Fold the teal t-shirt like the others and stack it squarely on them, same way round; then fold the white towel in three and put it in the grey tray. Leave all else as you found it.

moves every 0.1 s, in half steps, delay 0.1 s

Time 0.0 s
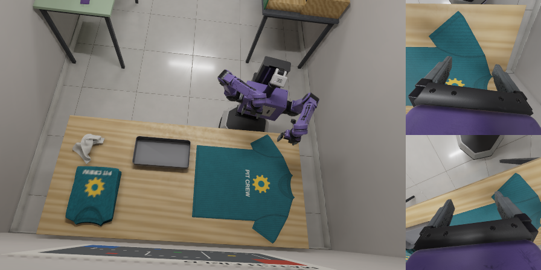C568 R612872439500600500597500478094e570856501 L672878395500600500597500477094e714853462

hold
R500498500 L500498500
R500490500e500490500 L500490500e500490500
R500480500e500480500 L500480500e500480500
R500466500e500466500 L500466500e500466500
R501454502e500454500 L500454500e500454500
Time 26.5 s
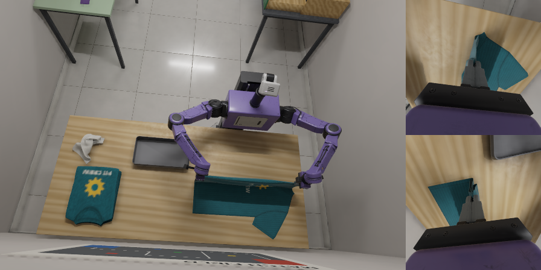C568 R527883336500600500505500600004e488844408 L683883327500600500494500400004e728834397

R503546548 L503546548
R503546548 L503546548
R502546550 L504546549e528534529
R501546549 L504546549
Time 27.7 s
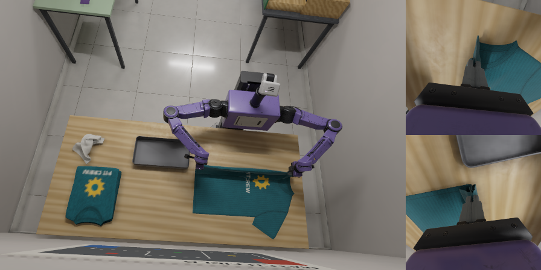C568 R528905357500600500505500600004e479855426 L684905349500600500494500400004e740848411

R503548548 L503546548
R503546548 L503546548
R501544549 L502546550
R502542550 L502542550
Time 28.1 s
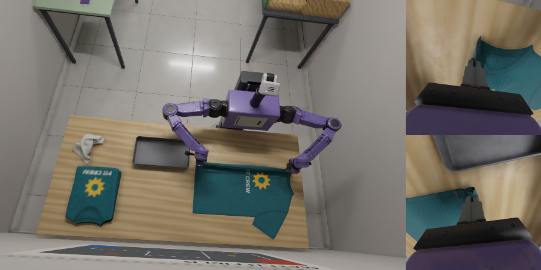C568 R528912365500600500505500600004e478858432 L684912356500600500494500400004e742852416

R502538553 L502538553
R503534555 L502534553
R503530552 L503530552
R504526549 L504526549
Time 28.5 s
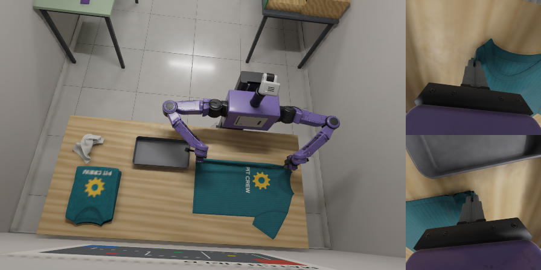C568 R529918373500600500505500600004e477860439 L685918364500600500494500400004e744858423

R502518540 L502520540
R501514532 L502514530
L501508519
R500504510
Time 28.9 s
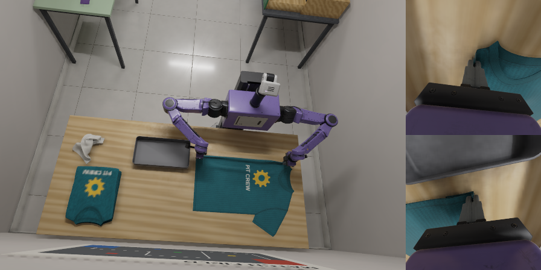C568 R529922379500600500505500600004e477862446 L685922371500600500494500400004e745862429

hold
hold
hold
R500502500500502500540 L498500501500498500540
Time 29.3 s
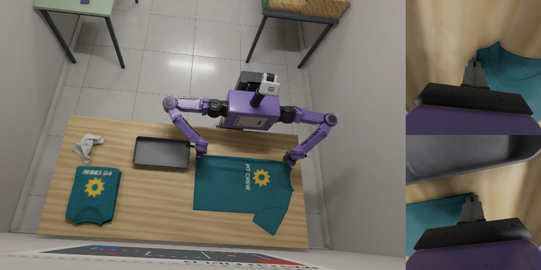C568 R529922381500600500505500600004e477862447 L685922372500600500494500400004e745863430

R500502500500502500540 L500500500500498500540
R500502500500500500535 L500500500500500500538
R500500500
hold
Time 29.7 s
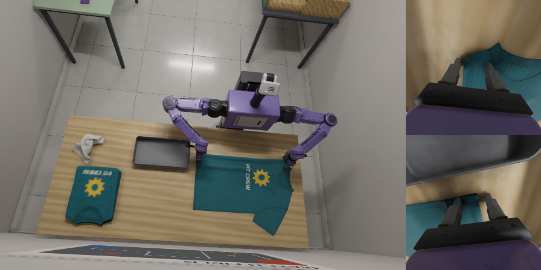C568 R529922381500600500506500600055e477862447 L685922372500600500494500400056e745863430

hold
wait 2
R500486500 L500486500
R500470497 L500470500
R501450494 L498450497
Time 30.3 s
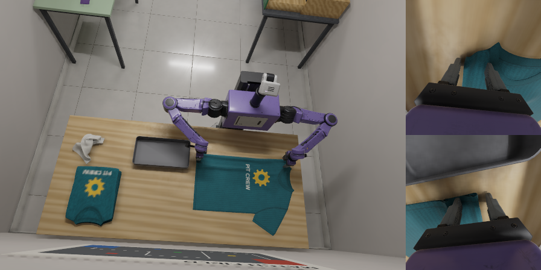C568 R529922381500600500505500600055e477862447 L685922372500600500494500400056e745863430

R502438489 L497438490
R502436472 L496436471
R499440448 L497438448
R497446421 L494446420
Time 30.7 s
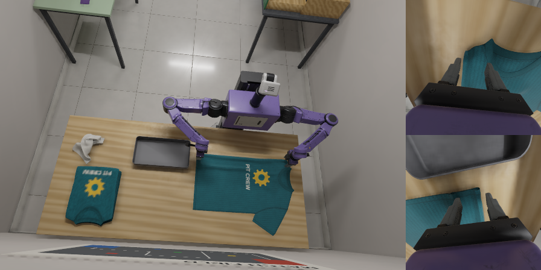C568 R529914379500600500506500600055e477862445 L685914370500600499494500400056e745861429

R495454395 L493452396
R493462379 L493462379
R493470369e523472392 L493470369e458436402
R493480369 L493480369e453448405
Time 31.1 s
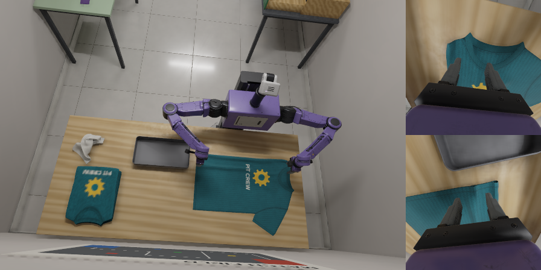C568 R528905363500600500506500600055e478857432 L684905354500600500494500400056e742851417

R494490373 L494490373e451466409
R493500379 L493500379
R494508383 L494508383
R493516386 L494516383
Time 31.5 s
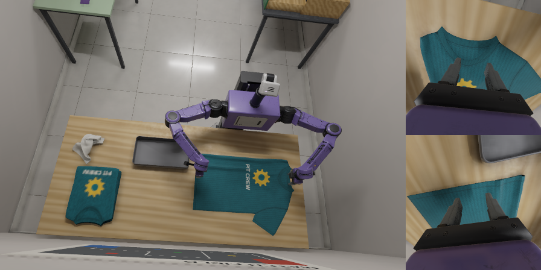C568 R527904343500600501505499600055e483853416 L683903335500600501494501400056e735844402

R493524386 L495524385
R494530393e546510424 L495530392
R494532403 L496532404
R495530422 L498530422
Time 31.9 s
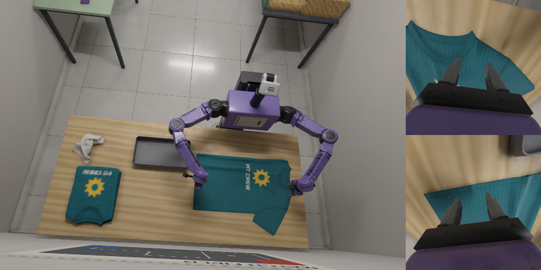C568 R526907326500600501505499600055e490852403 L682907317500600501494501400056e726842390

R496526444 L498524442
R497516465 L500516466
hold
L501504494
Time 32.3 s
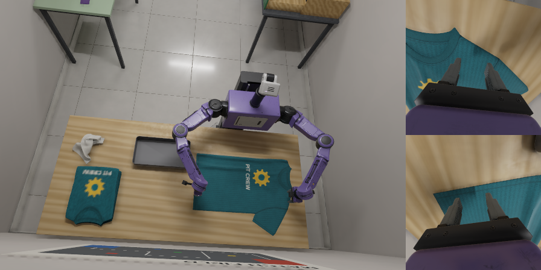C568 R526910317500600501505499600055e495854395 L681910308500600501494501400056e719843383

L502502499
hold
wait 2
R500506500 L500506500
R500512497 L500512500e500512497
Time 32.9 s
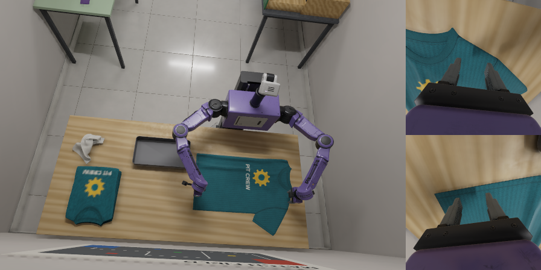C568 R526911317500600500505500600055e495854395 L681911308500600500494500400056e718844382

R502524496 L500524497
R502534493 L501534494
R502544493 L502544493
R502550493 L501548492
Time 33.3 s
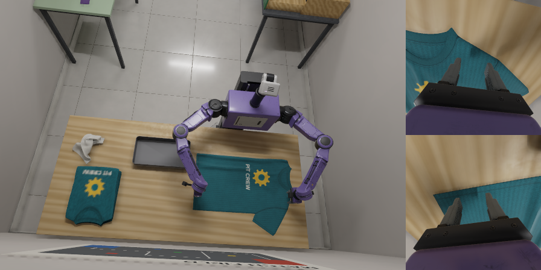C568 R526914316500600500505500600055e496855395 L681913308500600500494500400056e718846382

R502550493 L501550494
R502546493 L500546493
R502536493 L499538496
R504528495 L499528496
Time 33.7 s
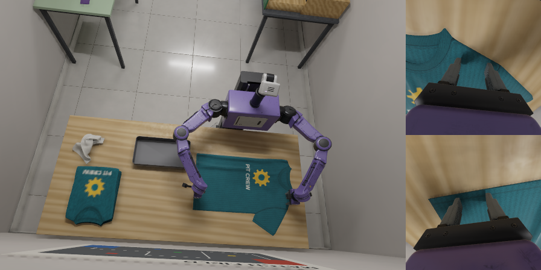C568 R526921315500600500505500600055e497858393 L682921306500600500494500400056e717848380

hold
hold
hold
hold
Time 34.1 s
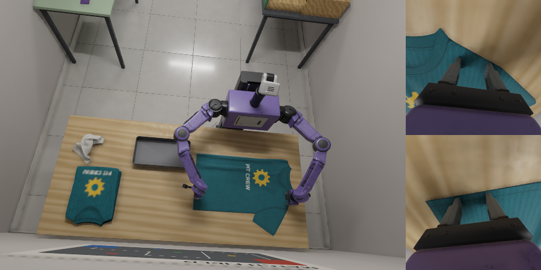C568 R527924315500600500505500600055e497859392 L681924306500600500494500400056e717850380

hold
R499506498500500500497 L500506500500500500497
hold
R499506498500500500497 L502506499500500500497
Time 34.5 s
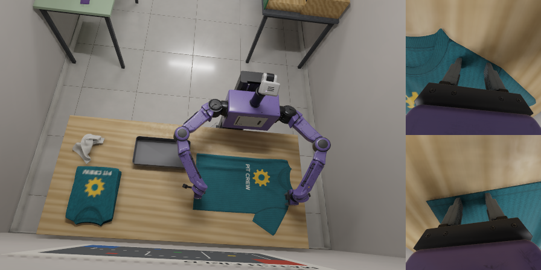C568 R527924315500600500505500600053e497859392 L681924306500600500494500400053e717850380

hold
R499506498502502499497 L500506497500498500497
hold
R500506500500500500497 L500506497500500500497
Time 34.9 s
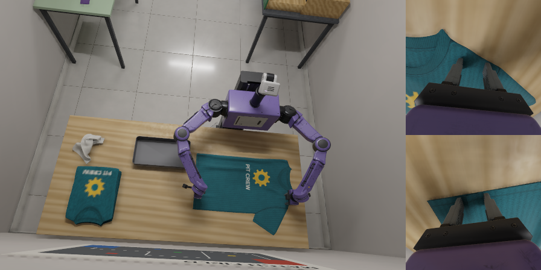C568 R527924315500600500506500600047e498859392 L681924306500600500494500400048e717850380

R500506500500500500500 L500506497500500500500
R500506500500500500497 L502506499500500500497
hold
R499506498500500500497 L502506499500500500497
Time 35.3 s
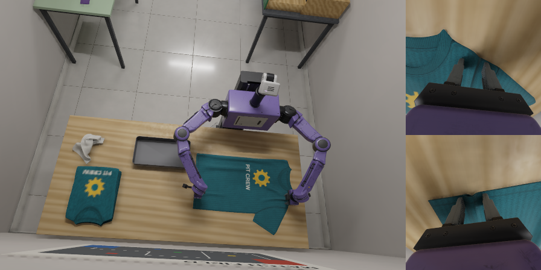C568 R527924315500600500506500600042e497859392 L681924306500600500494500400042e716850380

hold
R499506498500500500497 L500506497500500500497
hold
R499506498502500499497 L500506497500500500497
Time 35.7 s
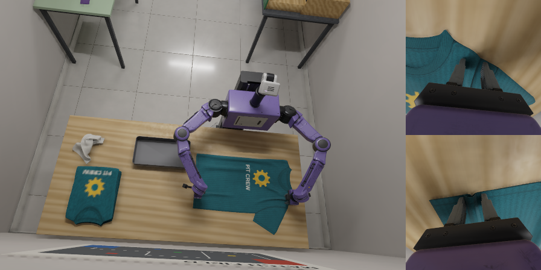C568 R527924315500600500506500600037e497859392 L681924306500600500494500400037e717850380

hold
R499506498500500500497 L500506500500500500497
hold
R499506498500500500497 L500506500500500500497
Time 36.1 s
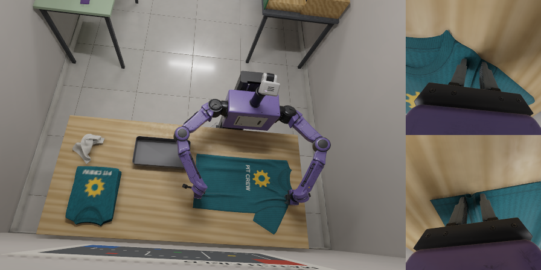C568 R527924315500600500506500600032e498859392 L681924306499600500494500400032e717850380

hold
R499506498500500500497 L502506499502500499497
hold
R500506500500500500497 L502506499502500499497
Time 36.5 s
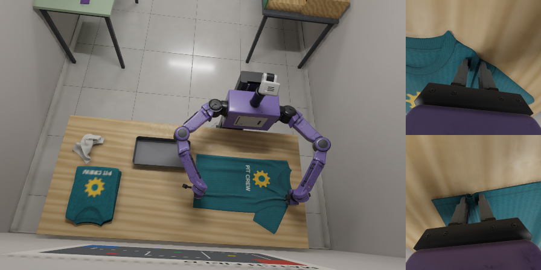C568 R527924315500600500506500600027e498859392 L681924306500600500494500400027e717850380

hold
R500506500502500499497 L500506497500500500497
hold
R499506498500500500497 L500506497500500500497
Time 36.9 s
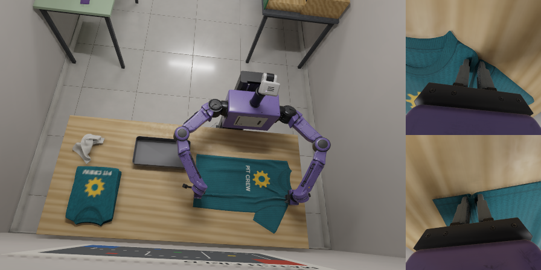C568 R527924315500600500505500600021e497859393 L681924306500600500494500400022e716850379

hold
R499506498500500500497 L500506500500500500497
hold
R499506498502502499497 L500506500500500500497
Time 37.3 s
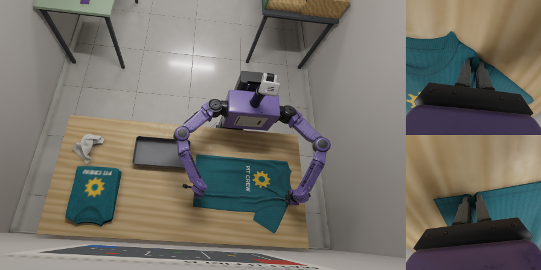C568 R527924315500600500505500600017e497859393 L681924306500600500494500400017e716850379

hold
R499506498500500500497 L502506499500500500497
R499506498500500500500
R500506500500500500497 L502506499500500500497
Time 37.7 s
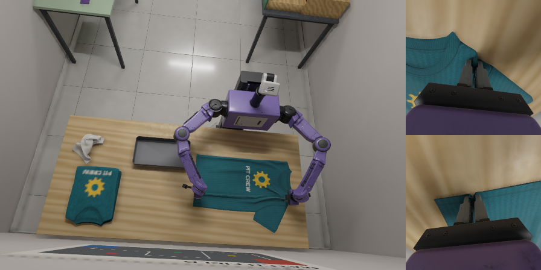C568 R527924315500600500506500600012e498859392 L681924306500600500494500400012e717850380

hold
R500506500500500500497 L502506499502500499497
hold
R499506498500500500497
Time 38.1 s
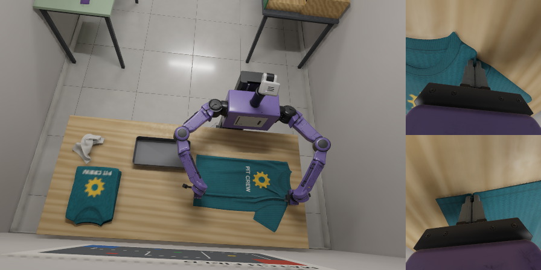C568 R527924315500600500506500600006e497859393 L681924306500600500494500400006e717850380

hold
L502506499500500500497
hold
hold
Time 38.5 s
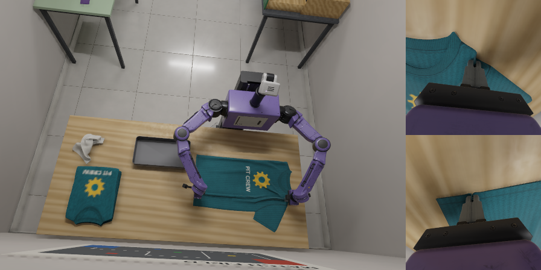C568 R527924315500600499506501600004e497859393 L681924306500600500494500400004e716850379

R499506498500500500507
hold
L500506500502500499507
hold
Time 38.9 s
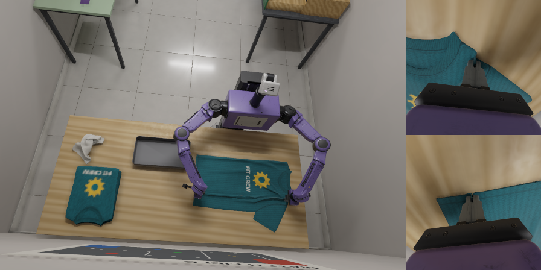C568 R527924315500600499506501600004e497859393 L681924306500600500494500400004e716850380

hold
hold
R498498501503500500490e498508501 L501496502500498500490
R499486506e496502505 L502486506e510498507
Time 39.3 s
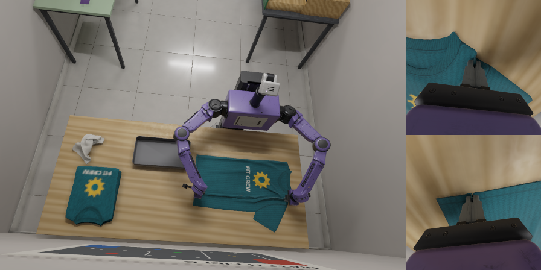C568 R527924315500600499506501600004e497859393 L681924306500600500494500400005e716849379

R498470511 L503468510e515490514
R497450517500500500500 L505450516500500500500e517484517
R500434524 L505434524e520478520
R500424530 L506424528
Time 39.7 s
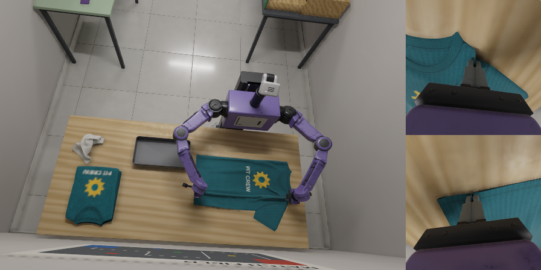C568 R527919316500600500506500600004e496858394 L682919307500600500495500400004e718848381

R500422534 L504420532
R500420537 L505420534
R499422540 L504422539
R499422543 L505424544
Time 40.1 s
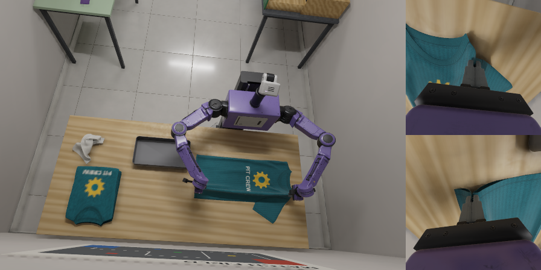C568 R527907321500600499506501600004e493853398 L682907312500600499494499400004e722844385

R500424547 L504424546
R502426550 L505426551
R503428555e482482533 L505428554
R502430558 L502430558
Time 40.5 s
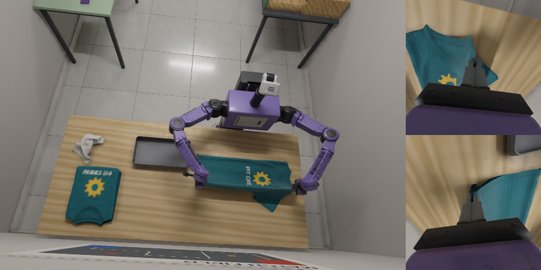C568 R527896328500600499506501600004e490849403 L683896319500600499494499400004e726839391

R502432560 L502432560
R502434563 L502434563
R503438565 L504438566e525494541
R504440566 L504442566e523494542
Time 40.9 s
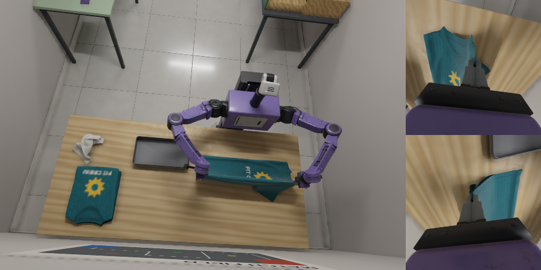C568 R527885337500600499506501600004e487846409 L683885328500600499494499400004e729836398

R504444569 L505444568e523498542
R504448569 L504446569
R503450572 L503448572
R503452575 L503452575
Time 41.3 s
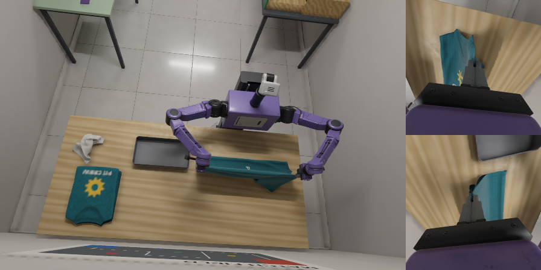C568 R528877348500600499506501600004e485844416 L684876339500600499494499400004e733835405

R505454578 L504454576
R505456578 L505458578
R504462574 L504462576
R504466569 L504468569
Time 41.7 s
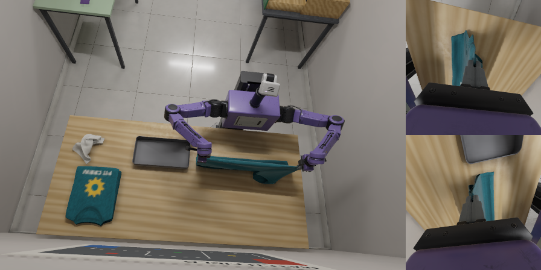C568 R529869359500600499506501600004e482843423 L685869350500600499494499400004e737836412

R502474558 L502474558
R502482543 L502480543
R502490526 L502488526
hold
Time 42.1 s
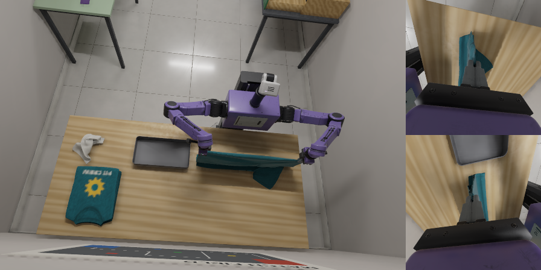C568 R529865368500600499506501600004e481844428 L685865359500600499494499400004e739837417

R501498504
hold
hold
hold
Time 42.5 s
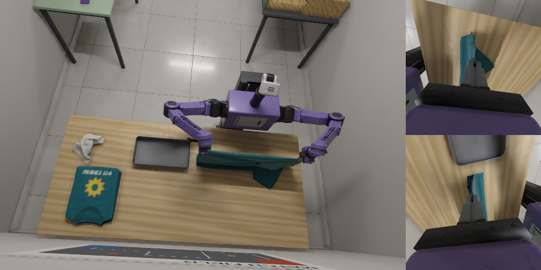C568 R529865369500600500506500600004e481844429 L685865360500600500494500400004e740837418

hold
hold
hold
hold
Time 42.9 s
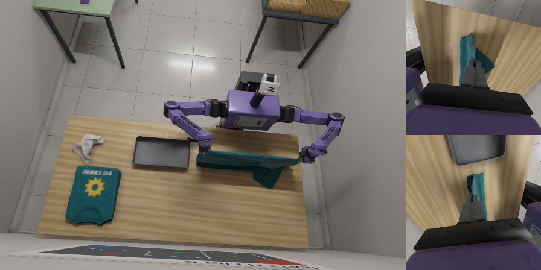C568 R529865369500600500506500600004e481844429 L685865360500600500494500400004e739837418

hold
hold
hold
hold
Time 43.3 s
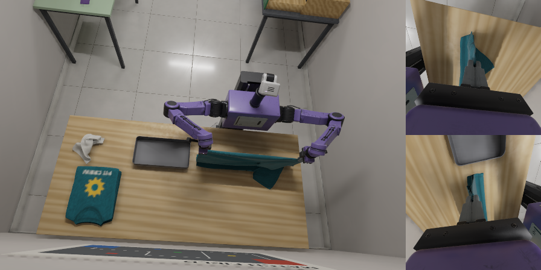C568 R529865369500600500506500600004e481844429 L685865360500600500494500400004e739837418

hold
hold
hold
hold
hold
